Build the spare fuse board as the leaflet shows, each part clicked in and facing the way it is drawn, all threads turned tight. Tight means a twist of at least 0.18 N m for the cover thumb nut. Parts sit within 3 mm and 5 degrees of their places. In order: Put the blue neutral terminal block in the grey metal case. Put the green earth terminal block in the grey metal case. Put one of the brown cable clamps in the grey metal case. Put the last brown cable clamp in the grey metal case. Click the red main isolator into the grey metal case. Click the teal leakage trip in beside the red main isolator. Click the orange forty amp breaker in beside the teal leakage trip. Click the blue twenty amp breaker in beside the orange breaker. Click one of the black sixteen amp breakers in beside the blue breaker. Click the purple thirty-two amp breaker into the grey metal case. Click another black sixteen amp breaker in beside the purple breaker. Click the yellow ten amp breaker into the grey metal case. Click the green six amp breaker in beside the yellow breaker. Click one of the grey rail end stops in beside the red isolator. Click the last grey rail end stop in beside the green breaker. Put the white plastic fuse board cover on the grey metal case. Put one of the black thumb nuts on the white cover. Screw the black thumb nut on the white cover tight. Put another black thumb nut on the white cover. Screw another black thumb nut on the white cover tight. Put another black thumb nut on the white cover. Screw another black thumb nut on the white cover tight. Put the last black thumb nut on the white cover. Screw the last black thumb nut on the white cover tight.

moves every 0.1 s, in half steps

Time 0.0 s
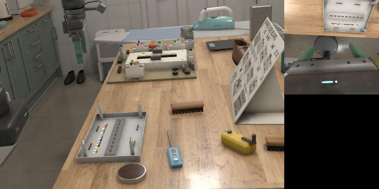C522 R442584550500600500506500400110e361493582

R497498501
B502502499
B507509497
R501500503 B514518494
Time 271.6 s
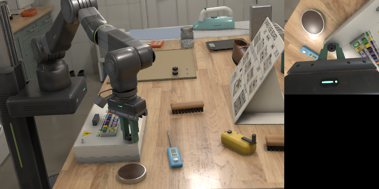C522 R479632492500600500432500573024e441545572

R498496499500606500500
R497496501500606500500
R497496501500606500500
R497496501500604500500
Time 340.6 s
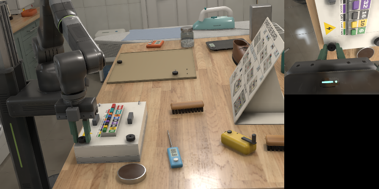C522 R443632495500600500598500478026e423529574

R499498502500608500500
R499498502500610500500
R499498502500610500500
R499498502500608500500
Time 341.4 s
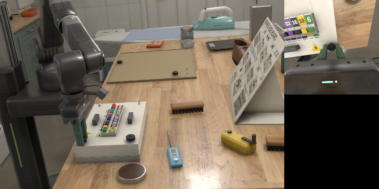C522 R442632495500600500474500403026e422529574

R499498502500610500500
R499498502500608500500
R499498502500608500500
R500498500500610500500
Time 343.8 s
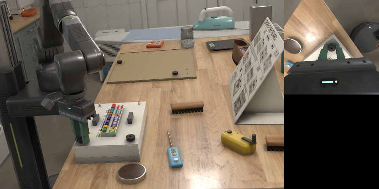C522 R442632495500600500424500564024e423529574

R501500503500562500500
R499500502500548500500
R499500502500520500500
hold
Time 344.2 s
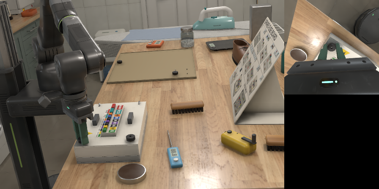C522 R443632495500600500445500583025e423529574

hold
R499500502500504500510
hold
hold
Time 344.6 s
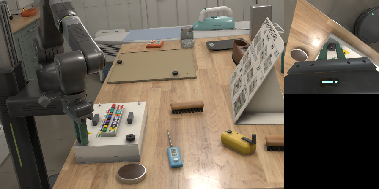C522 R443632495500600500446500584035e423529574

hold
hold
R499496502
hold
hold
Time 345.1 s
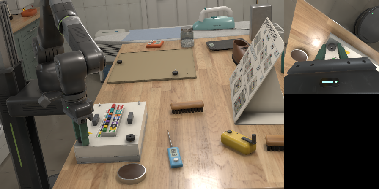C522 R443632495500600500447500585035e423529574

hold
R499482502
R501464503
R500450507500498500500
R505446515500494500503
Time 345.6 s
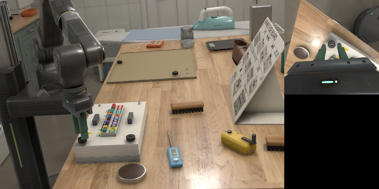C522 R443626495500600500446500584035e422527576

R518450539500484500500
R532464570500472500500
R540476587500466500500
R544484592500464500500
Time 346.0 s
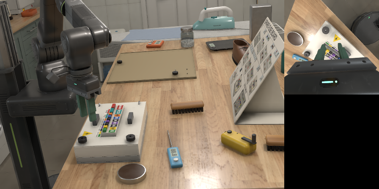C522 R449618507500600500432500573038e423517586

R544490592500462500500
R544492592500462500500
R545494594501462498500
R545494594501462498500
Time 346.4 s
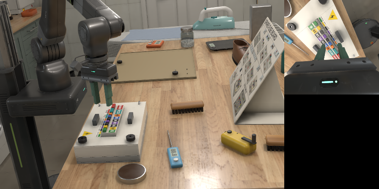C522 R459616527500600500414500551038e425510599

R543496593502462501500
R544498592500464500500
R544498592500464500500
R543498593500462500500
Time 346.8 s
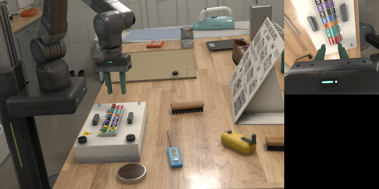C522 R468616547500600499403500525038e426505611

R545498594503462499500
R546498593503462499500
R544498592500462500500
R543498593500464500500
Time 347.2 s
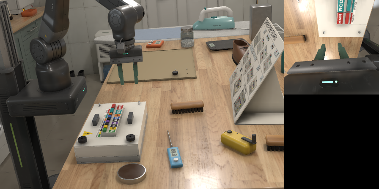C522 R478616567499600500400499497038e428502621

R543498593501464498500
R544500592501462498500
R544500592500462500500
R543498593500462500500
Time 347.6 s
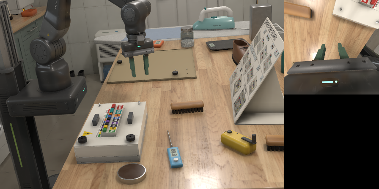C522 R488616586500600499405499469038e429500631

R543498593501462498500
R544498592501464498500
R544498592502464501500
R544498592502462501500
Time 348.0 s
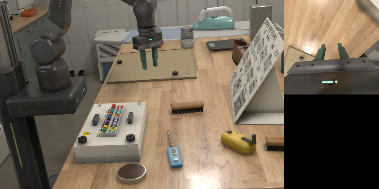C522 R497616606500600499417499444038e432500639

R544500592501462498500
R544502592501462498500
R544504592500462500500
R544508592500462500500
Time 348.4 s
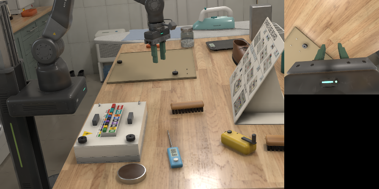C522 R507616626500600499437499423038e436502647

R544512592501464498500
R542514590503464499500
R542524590503462499500
R542534588500464500500
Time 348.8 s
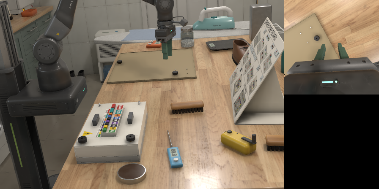C522 R517620646500600500461500408038e443506655

R536550577500468500500
R529562563501474498500
R517556537501484498500
R507540516
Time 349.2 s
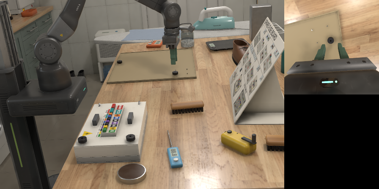C522 R523632660500600499479499402038e453513662

R501520503501498498500
hold
hold
hold
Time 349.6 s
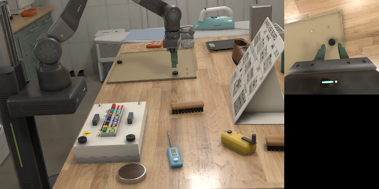C522 R524635660500600500480500402038e454514663

hold
hold
R497498498
R498498496
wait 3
R497510501
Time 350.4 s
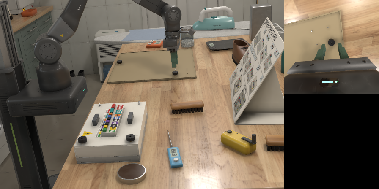C522 R524635660500600500480500402038e454514663

R494522501
R496536502
R497540501
R498536499
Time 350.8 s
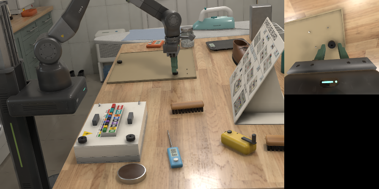C522 R523642660500600500480500402038e458517664

R497524498
R497512498
R498504499
hold
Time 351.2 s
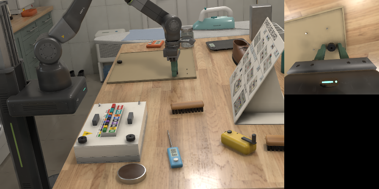C522 R523646660500600500480500402038e460519664

R497498501500500500461
hold
hold
hold
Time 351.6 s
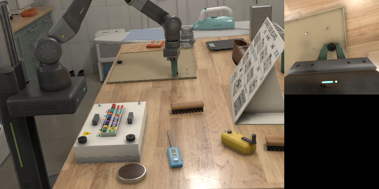C522 R523646660500600500480500402025e460519664

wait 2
R498484499
R499464497
R497436493500496500500
R492416486500490500500
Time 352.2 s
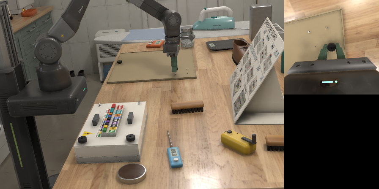C522 R523638660500600500481500402025e456516663

R486414470500480500500
R480428452500470500500
R477446446500464500500
R477460446500462500500
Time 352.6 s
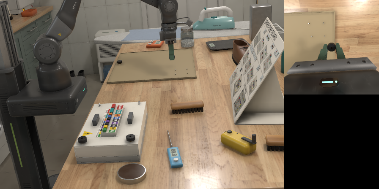C522 R520623651501600500501500400025e446508657

R477472446499462502500
R479478444499464502500
R477482446500464500500
R476484445500462500500
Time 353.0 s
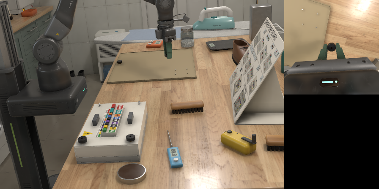C522 R515618639500600500529500404025e441504652

R476488445500462500500
R477490446498464499500
R479490447498464499500
R476492447500462500500
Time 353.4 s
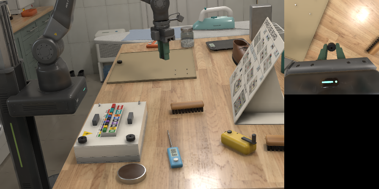C522 R511616627500600500554500416025e438503647

R477496446500462500500
R477496446500464500500
R477496446497464501500
R476496447498462499500
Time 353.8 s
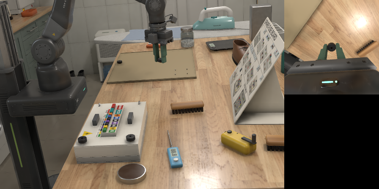C522 R507615615500600500575500434025e436502642

R476498447500462500500
R476498447500464500500
R477498446500464500500
R477498446498462499500
